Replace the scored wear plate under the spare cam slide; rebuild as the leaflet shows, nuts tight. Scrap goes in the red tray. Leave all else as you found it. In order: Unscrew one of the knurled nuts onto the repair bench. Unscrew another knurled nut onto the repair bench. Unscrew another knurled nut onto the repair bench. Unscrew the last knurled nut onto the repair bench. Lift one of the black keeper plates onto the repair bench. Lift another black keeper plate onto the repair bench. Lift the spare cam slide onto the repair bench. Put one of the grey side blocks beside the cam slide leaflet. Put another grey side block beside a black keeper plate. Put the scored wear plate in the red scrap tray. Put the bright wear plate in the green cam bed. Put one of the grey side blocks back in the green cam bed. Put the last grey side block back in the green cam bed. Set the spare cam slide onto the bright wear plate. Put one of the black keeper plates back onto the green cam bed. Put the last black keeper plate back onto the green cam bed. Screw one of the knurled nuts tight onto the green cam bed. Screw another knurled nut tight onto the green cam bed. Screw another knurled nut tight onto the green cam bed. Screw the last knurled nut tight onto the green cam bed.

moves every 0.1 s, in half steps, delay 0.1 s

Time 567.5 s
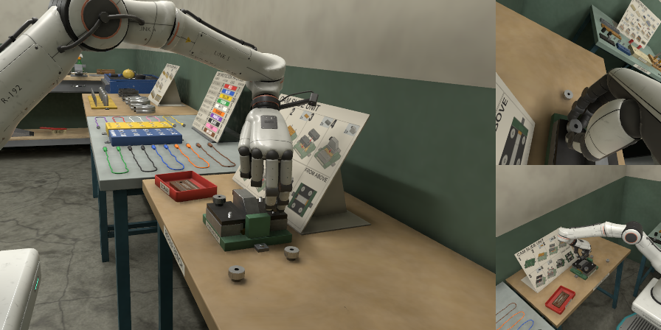C515 R517577462502600501504501400017t521546676i534584678m508584677r486561580l469559572e434491427

Rm501495498
R497498497t501508498i499496499m500498499
Rt500499500i500501500m499500500
R498498496m499501500
R498500496501496502500t500498500i500501500m500502500
R498500496500472500500t500498500i500502500m500502500
R498498496500444500500t500497500i500503500m500503500
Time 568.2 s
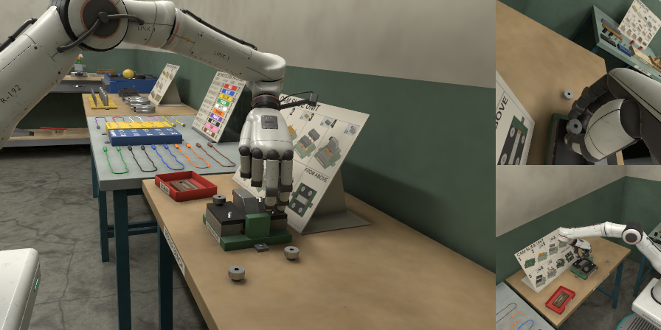C515 R517577462500600501512500401022t521543677i534587678m508586677r486561580l469559572e433489426

R497496497500432500500t500497500i500503500m500504500
R501496502499436498500
R515494533501460497500t500500499i500502500m501502500r500499502l501497504
R525492557t500501500r500497509l501496505
R510496533m501498500l501498507
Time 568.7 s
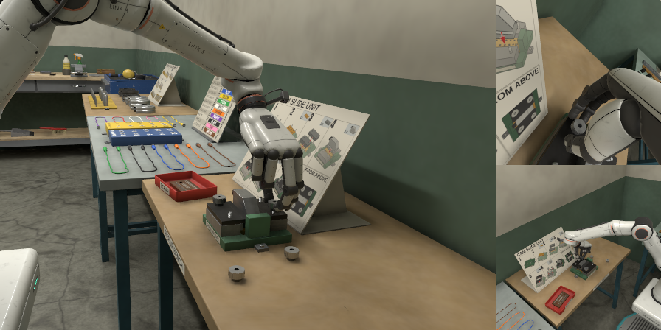C515 R520576468500600500553500415032t521541676i534591678m509599680r486559583l469556576e427484423

R478498490m500491498r500499506
R455496467m500490498r500500503l500500504
R450500465m499488497
R480500454500500500500m499487496
R512500442m499492497
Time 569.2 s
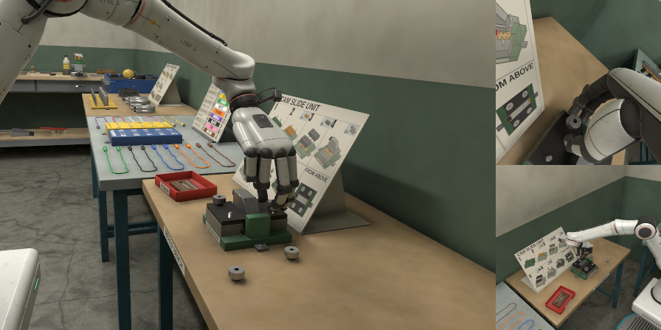C515 R514576461501600500554500416028t521541677i535594679m509588677r486558590l469556582e421478418

R528498470i499496499m500501500
R531498506i500499500m500505502
R541498519t504505499
R546498519t507508499i500501500m500503501
R519498542t508512498
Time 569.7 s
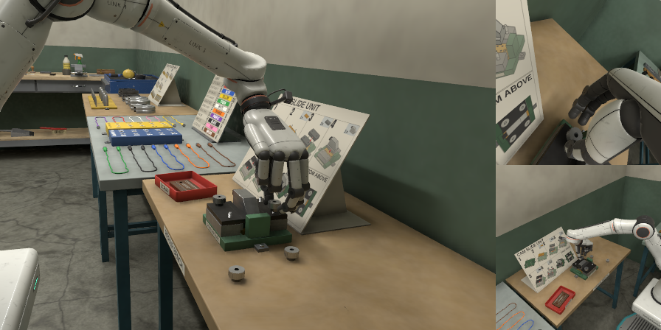C515 R523576461500600500554500416034t520535677i534591678m509590678r486558590l469556582e427482420

R484498564t505511498
R465498539t500502500r500499501l501500501
R463498490t498498501r500499502l501500502
R453500464m499494498
R451500463t499498500m498490497
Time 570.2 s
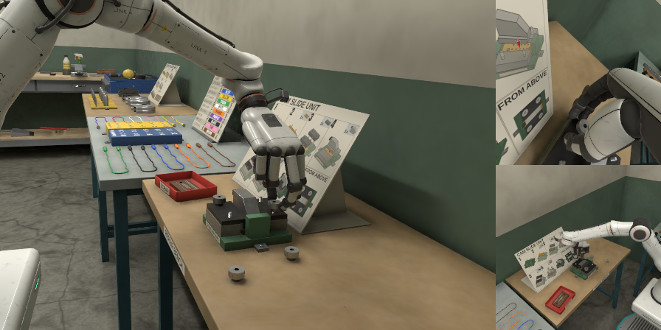C515 R518576466501600500554499416031t522543677i534591678m510600680r486557592l470555583e426482423

R482498453m499489496
R512500442i498494499m500495498
R528500468i499496499m500501501
R530498504i500499500m500503502
R540498517t504507499m500503501
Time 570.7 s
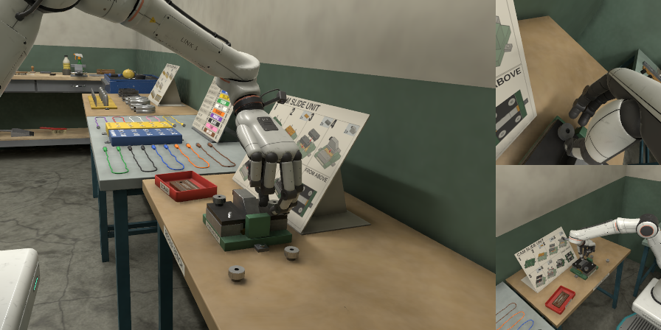C515 R518576459500600501554500416034t516535677i533591678m508589678r486557592l470556584e423478417

R546498519t507509499
R521500543t507512499
R486500563t504511498
R466498537t500501500r500500501
R463496490t498498500
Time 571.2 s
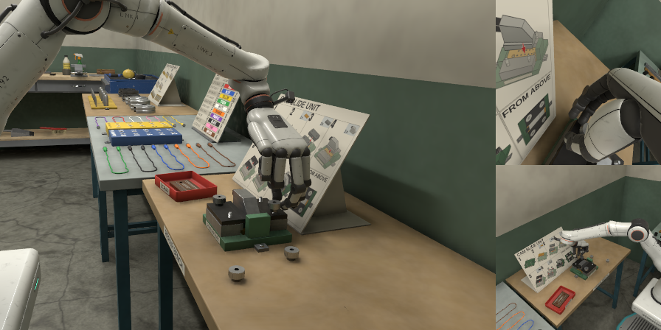C515 R521576469501600499553499416027t523545676i534591678m510596679r486557592l470556584e427484424

R453500464t498497501
R451500463m499490498
R482498453m499489497
R512500442
R528500468i499496499m500501500
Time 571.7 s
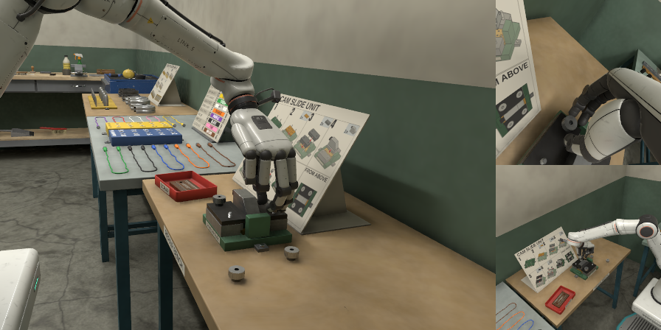C515 R515576460502600500554499416027t522542677i534592678m509588677r486557593l470556584e421478418

R529498502t500502499i500499500m500503501
R540500515t504506499
R547500518t507508499i500501500
R521498543t508512498m500501500
R484498564t504511498
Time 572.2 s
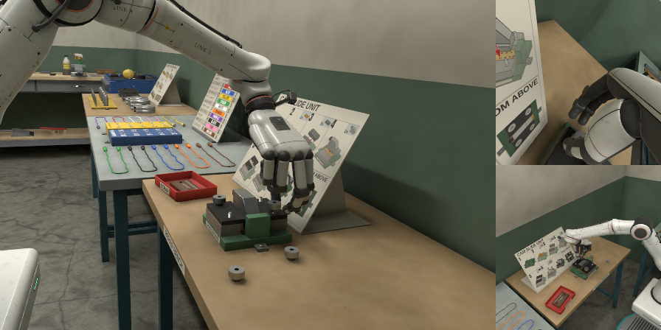C515 R523577464500600500553500415028t522542677i534591678m509591678r486557593l470556584e428483422

R464498538t500501500
R463498486t498497501l500500501
R455500463
R451500463m498490497
R482498453m499489497
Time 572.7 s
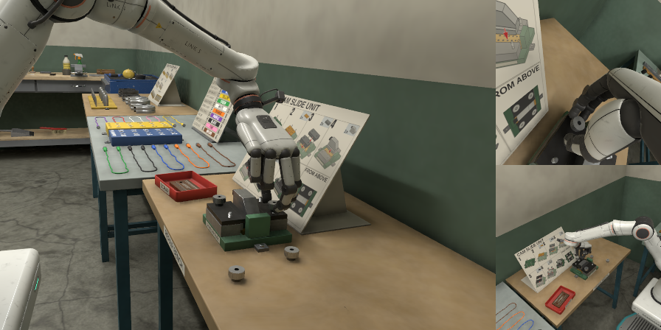C515 R516576465502600500554499416032t522542677i535595679m509597679r486557593l470556585e424480421

R512500442i498494499
R529502466i499495499m500501501
R530500500i500499499m500503501
R540500515t503507499i501500500m500503501
R546498519t506509498i500501500
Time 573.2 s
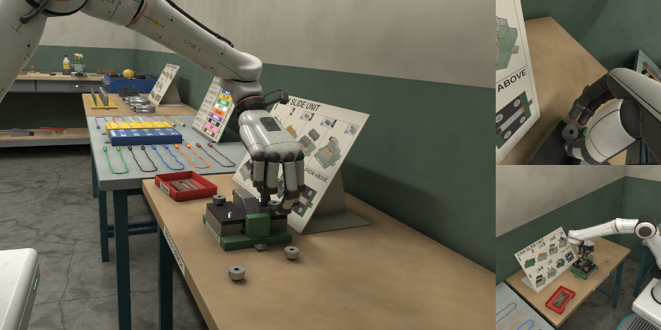C515 R520577460500600500554500416036t517533678i534591678m509590678r486557593l470556585e425480419

R522498540t506512498
R486498563t504510498
R465498535t500501500
R462498488t499497501
R455500463t498497501m499494498
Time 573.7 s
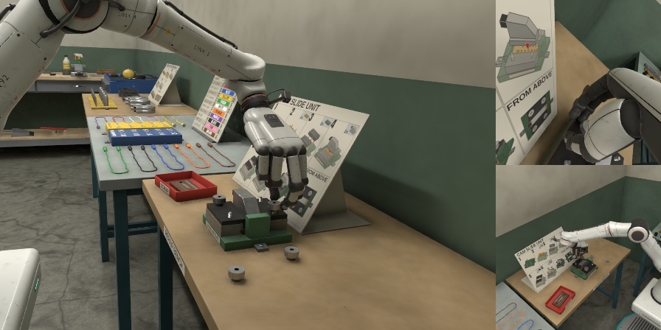C515 R519576468502600500554499416030t523544676i533591678m510600680r486557593l470556585e425482423

R453500462m498490497
R482498453t499499500m499489496
R512500442i499494499
R527500466i499496500m500501501
R530500500i500499500m500503502
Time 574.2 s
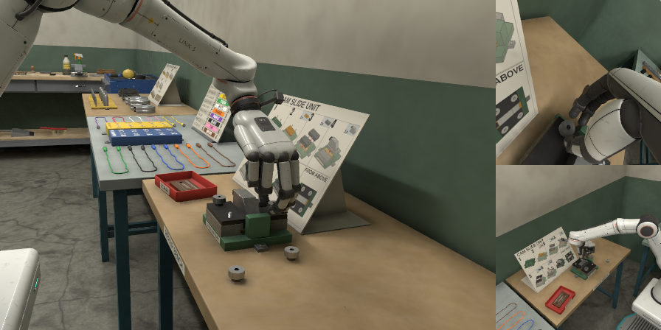C515 R516577458501600501554500416031t520537677i534591678m509588676r486557593l470556585e421477417

R541498515t503506499
R544498511t507508499i500501500
R507500506t507511498m500501500
R463500505t504512498
R460496503t501508499
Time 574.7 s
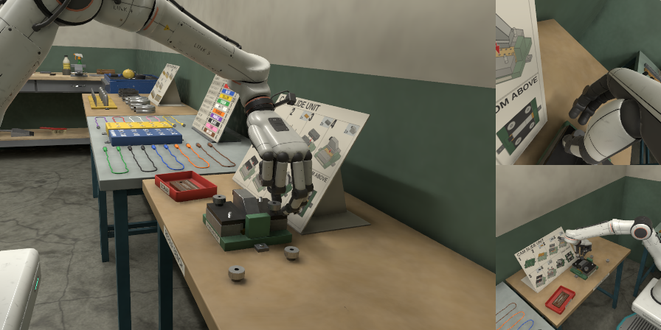C515 R521577462500600500553500415029t525541677i533591678m509591678r486557593l470556585e426481420

Rt498505499
hold
Rt497502499
R503500501t497501500r500500501
R514498531501500502500t498503499i500498499m500498499r500500499l501500499
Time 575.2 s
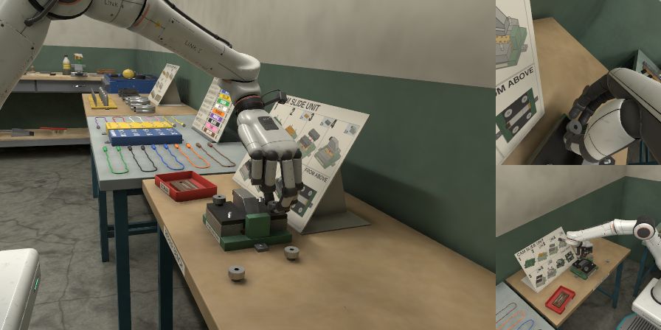C515 R517577463501600500553500415026t523544676i533591678m509591678r486557593l470556585e424480420

R522498556t499504499i500497499m500497499r500500496l501500496
R505500531
R476502491503500501500r500500496l501501496
R455498467r500500496l501501496
R449500463r500501496
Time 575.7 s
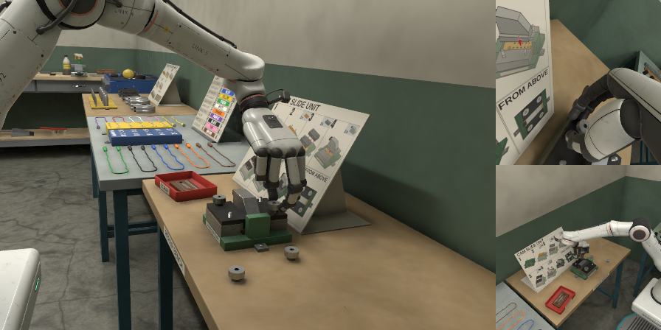C515 R517577465500600500554500416025t522548675i534589677m510599680r486557588l470556579e424481421

R480500454m499489497r500501496l500501497
R511502445r500501497l500501497
R526500469r499501497
R530498500r499502498l500501498
R541498515r499502498
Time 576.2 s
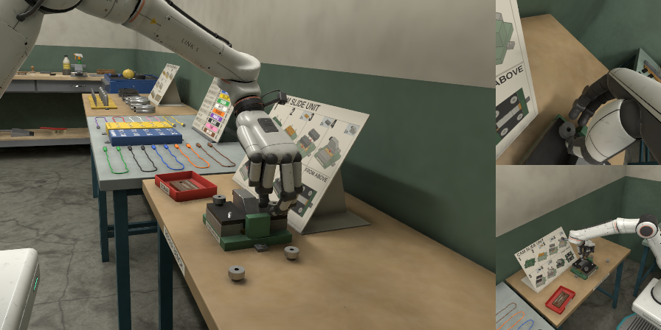C515 R517577459499600501554502416028t515539677i533589677m509588677r486558583l470558575e424479418

R549498518
R525498542t507513498r500501499
R486498563
R464498538
R463498486t500495501i500501501m500501500r500498507l501498506
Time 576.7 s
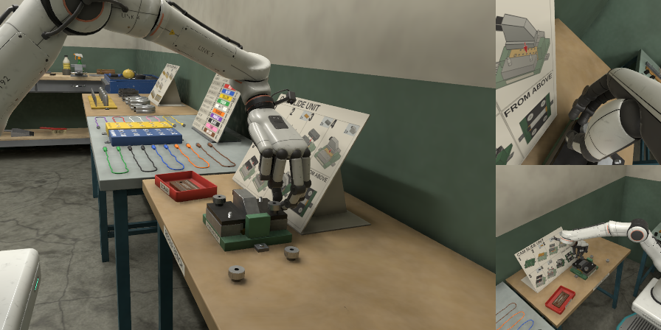C515 R521577470500600500553500415022t522548675i533589677m510594679r486560581l469559574e427484424

R453502464m499496499
R448502462m498491498l500499504
R480498454m498489497r500500503l500499502
R510502443m499492497r500500503l500500502
R528502468i499495499m500499500r500500503l500500502
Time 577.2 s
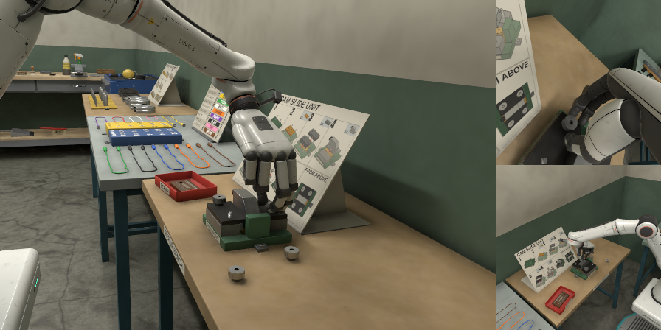C515 R515577460501600501554501416025t522543676i534591678m509587677r486558589l469556581e422478418

R530500500t500503500i500499500r500500503l500500503
R541498515t503508500m500502501
R547498518t506510499m500502501r500499502
R520500541t507513499l501499501
R486498563t504511498m500501500
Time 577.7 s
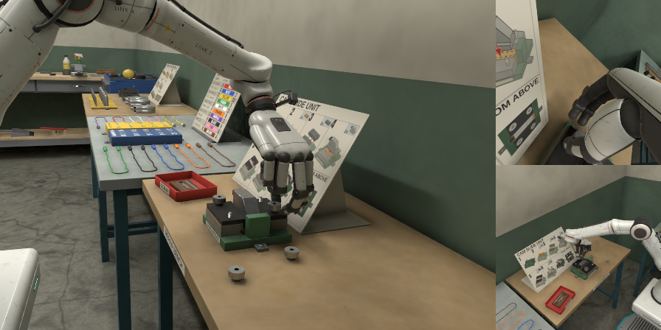C515 R524577462499600501553501415026t521542677i534589678m509589678r486557593l469556584e427482420

R465496535t500501500
R464498487t499497500
R453502464t498496500m499494498
R448502462m498489497
R479498452m498488496
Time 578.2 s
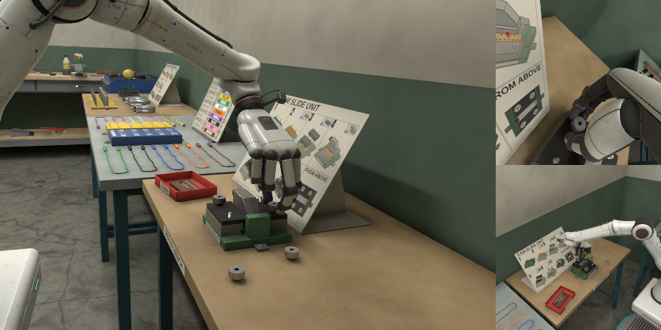C515 R515577464501600501554501416030t522543676i536596680m509594679r486557594l470555585e422479419

R512502442i498493498m499491497
R527502466i498494498m500500501
R529500501i500499500
R541500515t502507499m501503501
R544500511t506509499i500501500m500503500
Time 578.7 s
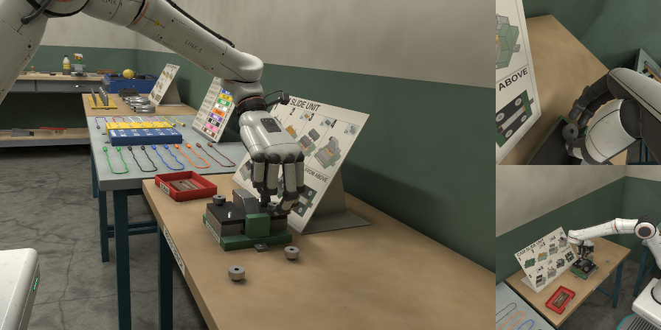C515 R520577461499600501553501416033t514535677i534589678m509588678r486557594l470555585e425480419

R510498507t509512499m500502500
R465498505t505513498
R459494501
Rt499505499
Rt498504499
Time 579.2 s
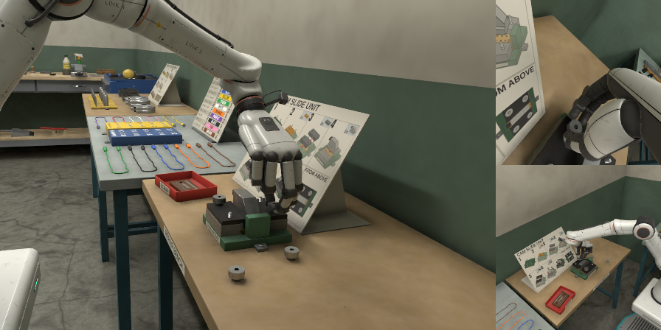C515 R517577462500600501553501415023t525546676i533590678m509590678r486557594l470555585e424480419

Rt497503499
Rt497501499i500498500m500498500
Rt497499500i500496500m500496500
Rt497498500m500496500
Ri500496500m500496500
Ri500501500m500501500
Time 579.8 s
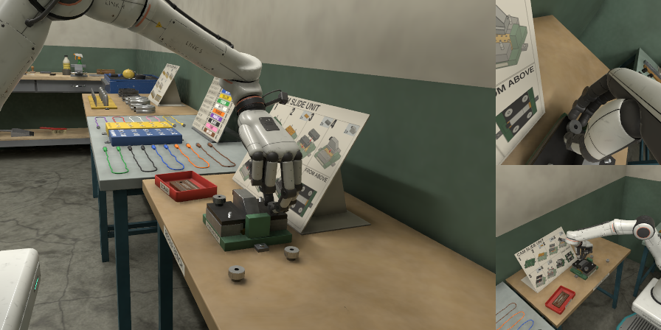C515 R517577462500600501553501415022t522543676i533586678m509586678r486557594l470555585e424480419

Rt500510498i500498499m500497499r500501498l500501499
Rt501519495i499494498m500493497r500500496l501500496
Rt501524493i498489497m499490496r500500496l501501496
R499498498500504500500r500500496l501501496
R499498498500528500500i498489497m499489496r500500496l501501496
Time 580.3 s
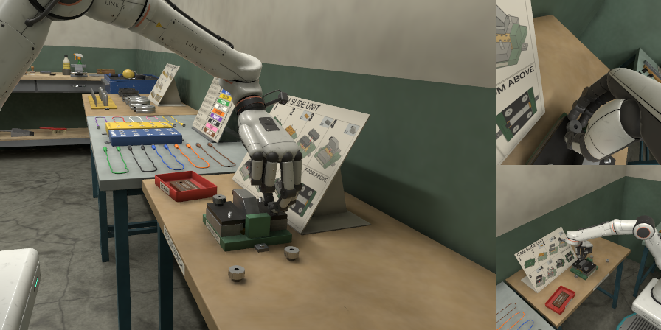C515 R517577462500600501553501415018t522546676i533585678m508585677r486557590l470556581e424480419

R498498496500556500500t502522493r500500496
R498498496500568500500m500489495r500501496l500501497
R497500497501564502500t505523493i499491497r500501496l500501497
R497500499501540502500
Rt507522493m499487494r499501497l500501497
